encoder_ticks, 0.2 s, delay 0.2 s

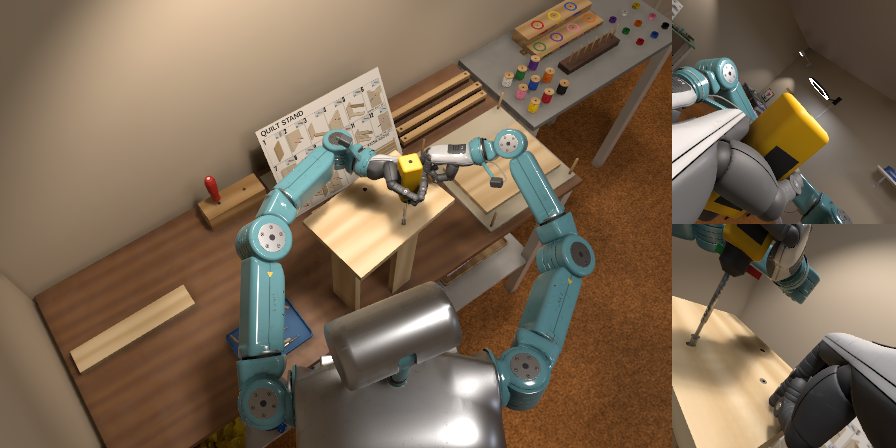R joints 85 37 -56 68 123 -74 -40, 557 -139 1187, -9 47 -88, 33 85 42, 0, tips 21 44 80, 17 48 124, 6 43 74. L joints 116 3 -119 51 -144 -86 -4, 408 -91 1347, -96 -28 5, -28 96 2, 0, tips 20 -38 119, 21 -49 123, 5 -37 119. Torso joints 347. Base. Camera -258 111 2397, 51 -2 -86, -8 -100 -2
3018,2474,1407,2818,3443,1207,1597,0,21,44,80,17,48,124,6,43,74,3370,2077,698,2628,405,1074,1998,0,20,-38,119,21,-49,123,5,-37,119,347,0,0,2048

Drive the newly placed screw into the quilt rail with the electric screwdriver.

3011,2467,1399,2806,3436,1205,1589,0,21,44,81,15,45,124,6,43,75,3366,2067,692,2598,395,1057,2007,0,20,-60,109,19,-26,110,5,-35,118,346,0,0,2048
